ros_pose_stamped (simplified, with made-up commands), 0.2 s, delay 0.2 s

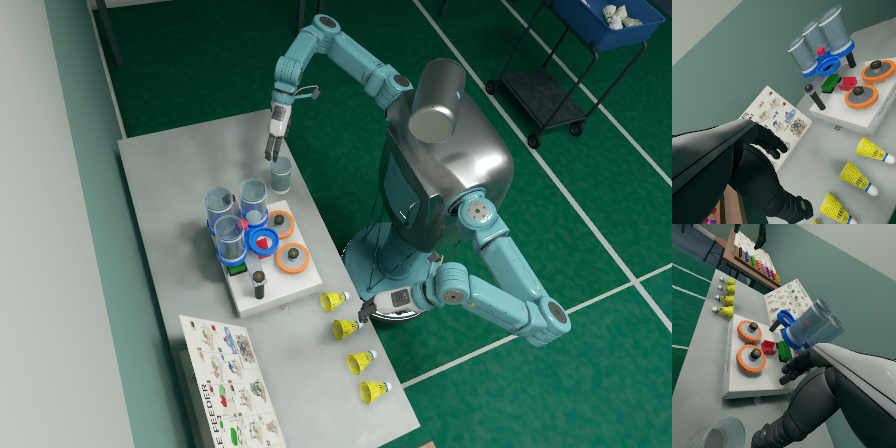R 485 -224 266, 0 1 -100, 65 76 1, 85, tips 15 -3 124, 21 97 125, 4 97 125. L 438 369 302, 0 0 -100, -97 26 0, 71, tips 15 -4 125, 21 -90 126, 4 -90 125. Base. Camera 821 619 1330, -31 -43 -85, -91 40 13
right_pose: {position: {x: 0.4848, y: -0.2241, z: 0.2662}, orientation: {x: -0.347, y: -0.938, z: -0.004, w: 0.001}}
right_gripper: {position: 0.0854}
right_thumb: {thumb_x: 0.0154, thumb_y: -0.0035, thumb_z: 0.1242}
right_index: {index_x: 0.0214, index_y: 0.0968, index_z: 0.1254}
right_middle: {middle_x: 0.0038, middle_y: 0.0971, middle_z: 0.1253}
left_pose: {position: {x: 0.4379, y: 0.3693, z: 0.3016}, orientation: {x: -0.608, y: 0.794, z: -0.002, w: 0.000}}
left_gripper: {position: 0.0714}
left_thumb: {thumb_x: 0.0153, thumb_y: -0.0035, thumb_z: 0.1246}
left_index: {index_x: 0.0211, index_y: -0.0899, index_z: 0.1257}
left_middle: {middle_x: 0.0041, middle_y: -0.0900, middle_z: 0.1254}
base: {forward: 0.0000, left: 0.0000, turn_left: 0.000}

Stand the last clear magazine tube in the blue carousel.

right_pose: {position: {x: 0.4634, y: -0.2532, z: 0.1805}, orientation: {x: -0.373, y: -0.928, z: -0.002, w: 0.001}}
right_gripper: {position: 0.0855}
right_thumb: {thumb_x: 0.0154, thumb_y: -0.0034, thumb_z: 0.1242}
right_middle: {middle_x: 0.0038, middle_y: 0.0972, middle_z: 0.1253}
left_pose: {position: {x: 0.4380, y: 0.3693, z: 0.3015}, orientation: {x: -0.608, y: 0.794, z: -0.001, w: 0.001}}
left_gripper: {position: 0.0713}
left_thumb: {thumb_x: 0.0152, thumb_y: -0.0036, thumb_z: 0.1245}
left_index: {index_x: 0.0212, index_y: -0.0897, index_z: 0.1258}
left_middle: {middle_x: 0.0041, middle_y: -0.0894, middle_z: 0.1253}
base: {forward: 0.0001, left: -0.0001, turn_left: 0.000}
